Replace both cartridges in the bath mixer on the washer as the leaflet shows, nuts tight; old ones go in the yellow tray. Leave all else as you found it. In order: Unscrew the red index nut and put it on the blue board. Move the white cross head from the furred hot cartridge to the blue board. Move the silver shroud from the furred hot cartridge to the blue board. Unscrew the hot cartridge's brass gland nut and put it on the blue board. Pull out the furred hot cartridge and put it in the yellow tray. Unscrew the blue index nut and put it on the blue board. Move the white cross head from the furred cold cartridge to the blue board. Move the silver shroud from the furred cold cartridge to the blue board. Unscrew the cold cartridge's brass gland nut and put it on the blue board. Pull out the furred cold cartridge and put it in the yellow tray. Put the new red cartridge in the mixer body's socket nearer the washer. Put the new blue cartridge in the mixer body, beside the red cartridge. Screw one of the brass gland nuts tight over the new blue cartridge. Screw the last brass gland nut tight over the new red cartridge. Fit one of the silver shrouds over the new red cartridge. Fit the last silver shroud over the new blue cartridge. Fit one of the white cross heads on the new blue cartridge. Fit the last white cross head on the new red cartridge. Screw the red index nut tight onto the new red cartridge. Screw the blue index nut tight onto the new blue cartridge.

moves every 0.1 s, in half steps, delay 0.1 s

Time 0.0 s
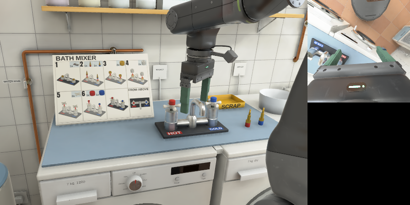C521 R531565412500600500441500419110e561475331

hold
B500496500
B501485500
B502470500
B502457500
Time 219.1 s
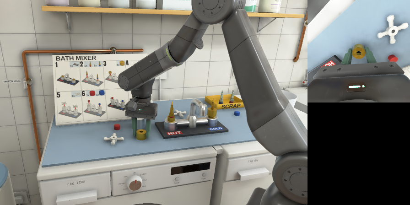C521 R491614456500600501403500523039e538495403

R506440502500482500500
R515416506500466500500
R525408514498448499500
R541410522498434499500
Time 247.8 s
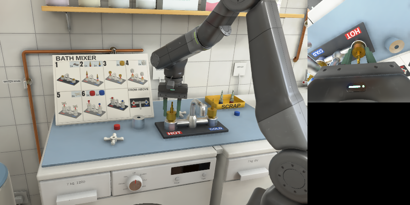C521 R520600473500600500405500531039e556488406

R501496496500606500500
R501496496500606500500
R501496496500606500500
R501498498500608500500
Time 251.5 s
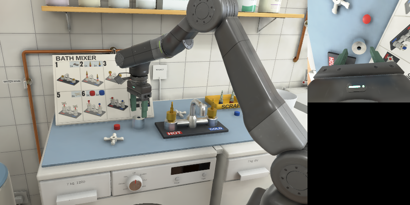C521 R487601479500600500442500581070e537500413

hold
hold
R500522500
R500544500
R502548499
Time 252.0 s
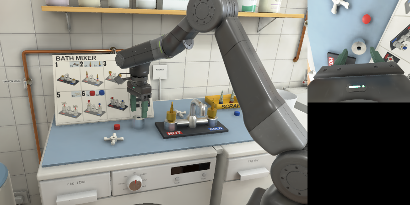C521 R487604479500600500442500581070e535502414

R502536499
R501518498
hold
hold
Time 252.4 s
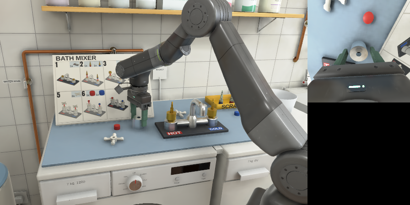C521 R487611479500600500442500581070e534504416

R502498499500500500460
R502498499500500500460
R501500498500500500460
hold
R500498500500500500460
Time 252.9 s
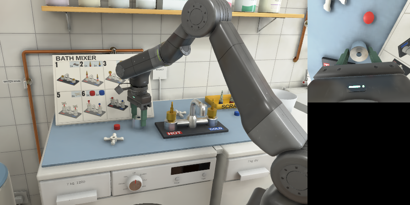C521 R487611479500600500442500581050e534504416

R501498498502500501490
R502498499502500501490
R502498499500498500490
hold
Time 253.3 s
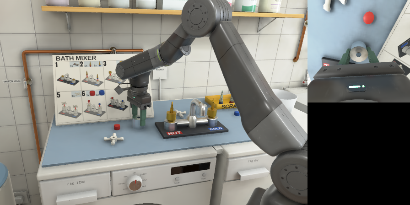C521 R487611479500600500441500581050e534504416

R501498498
hold
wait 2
R502470499500494500500
R505438497500482500500
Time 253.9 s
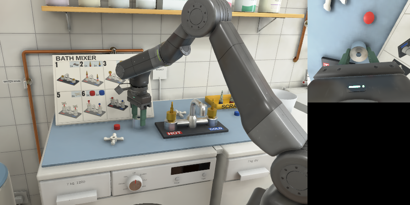C521 R487609479500600500440500580050e535503415

R514414496500464500500
R527404493500448500500
R546408490500436500500
R562418489500428500500
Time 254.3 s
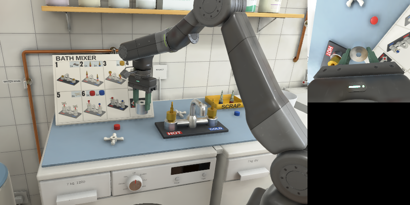C521 R493589478500600500415499552050e544494409

R575430486500424500500
R584444483501424498500
R584462483501426498500
R578478483499430498500
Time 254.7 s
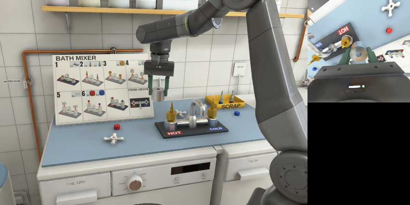C521 R510577475499600501400499497050e557486401

R560494488499438498500
R540504491500448500500
R521504493500470500500
hold
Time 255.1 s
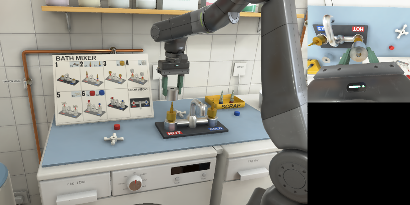C521 R520577473500600500408500460050e562483398

hold
hold
R502514499
R502530499
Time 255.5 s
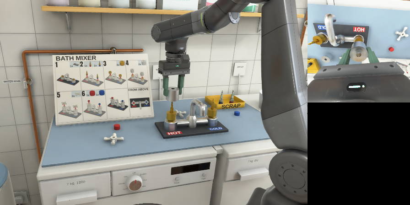C521 R520578473500600500408500460050e562483399

R501536498
R501536498
R501536498
R501536498
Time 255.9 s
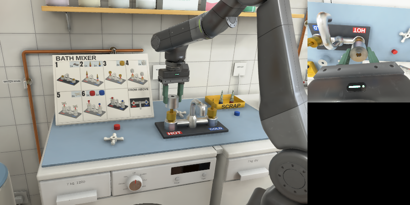C521 R520587473500600500408500460050e559485402

R501536496
R503534497
R502530499
R501524498
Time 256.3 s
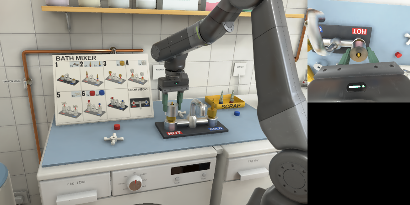C521 R520595473500600500408500460050e557487404

R501514498
hold
hold
hold
R501504498
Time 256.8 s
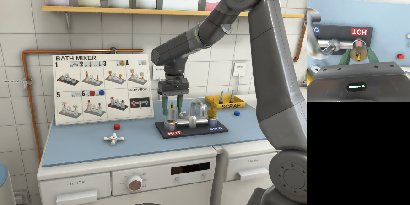C521 R520597473500600500408500460050e556487405

R501510498
R501512498
R501510498
hold
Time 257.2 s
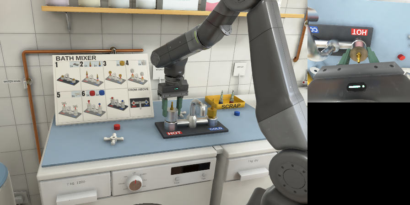C521 R520599473500600500408500460050e556488406

hold
R502500499500498500520
hold
hold
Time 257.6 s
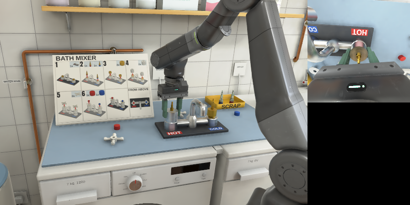C521 R520600473500600500409500459054e556488406

hold
R501494498
R501470496
R501444496
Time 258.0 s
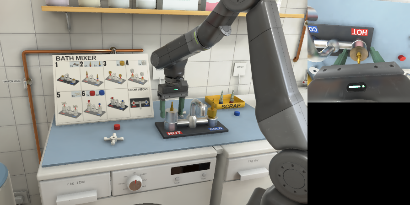C521 R520597473500600500409500459070e556487405

R501428498
R500426500
R500440508500490500500
R501460519500478500500
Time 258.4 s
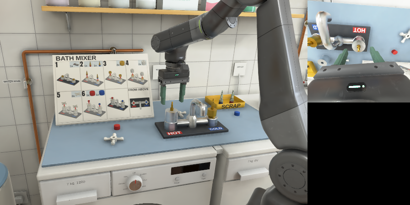C521 R520583474500600500410500457070e560484401

R505482549500462500500
R511500578500448500500
R520514589500440500500
R530520590500434500500
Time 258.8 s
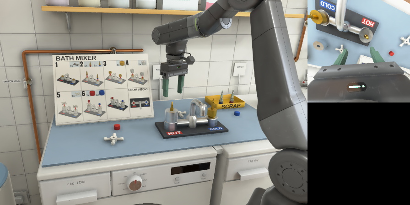C521 R522582489500600500432500427070e558489411

R542526585502430501500
R553530578502426501500
R564530568502424499500
R570532562502424499500
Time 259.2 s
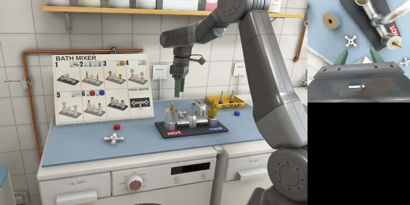C521 R534588507500600500481500402070e559496424

R575534551502426501500
R580536542500428500500
R579532529500432500500
R570528518502436501500
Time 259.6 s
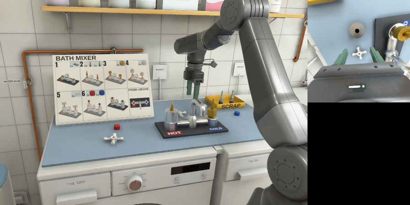C521 R551596517500600499535499406070e564501433

R554524509502444499500
R536520504501454498500
R517510499500472500500
R505500497
